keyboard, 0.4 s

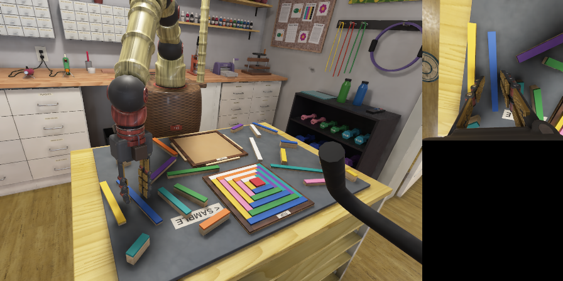R -174 417 490, 0 100 0, 71 0 71, 40. Base. Camera 1322, 4 44 90, 100 -9 0

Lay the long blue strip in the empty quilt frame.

> f10 s1
